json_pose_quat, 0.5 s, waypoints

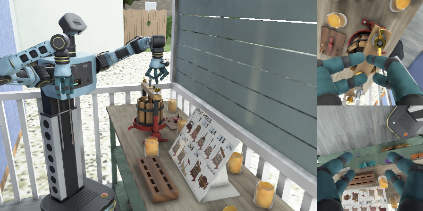R 388 -333 389, 0 0 -100, -62 79 0, 57, tips 19 -37 131, 19 37 132, -19 36 131, -19 -36 131. L 544 165 362, 0 0 -100, -31 -95 0, 0, tips 2 0 131, 19 -15 109, -19 -12 106, -19 12 106. Base. Camera 1301 -1067 742, -49 81 -34, 85 52 2
{"right": {"position": [0.388, -0.333, 0.389], "rotation": [0.001, -0.327, 0.945, 0.000], "gripper": 0.057, "thumb": [0.019, -0.037, 0.131], "index": [0.019, 0.037, 0.132], "middle": [-0.019, 0.036, 0.131], "ring": [-0.019, -0.036, 0.131]}, "left": {"position": [0.544, 0.165, 0.362], "rotation": [0.002, -0.987, 0.159, 0.001], "gripper": 0.000, "thumb": [0.002, 0.000, 0.131], "index": [0.019, -0.015, 0.109], "middle": [-0.019, -0.012, 0.106], "ring": [-0.019, 0.012, 0.106]}, "base": [0.000, 0.000, 0.000]}

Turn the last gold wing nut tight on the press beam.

{"right": {"thumb": [0.019, -0.036, 0.131], "index": [0.019, 0.037, 0.131], "ring": [-0.019, -0.037, 0.131]}, "left": {"position": [0.574, 0.159, 0.336], "rotation": [0.002, -0.988, 0.157, 0.000], "thumb": [0.001, -0.001, 0.132], "index": [0.019, -0.013, 0.105]}}
